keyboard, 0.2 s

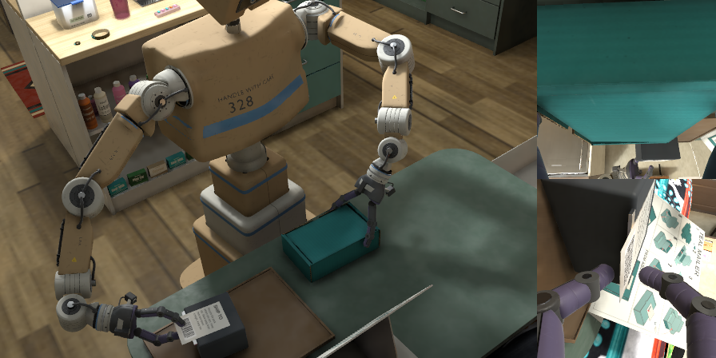R -307 1109 835, 97 25 -6, 25 -96 11, 20, tips 0 -19 146, 0 18 147. L 110 1143 1163, -51 80 -31, 51 0 -86, 126, tips 0 77 144, 0 -75 145. Base. Camera 1196, -6 64 77, 100 9 0

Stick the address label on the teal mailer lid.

R> d2 x9 thumb 0 1 0 L> a2 w7 q10 x6
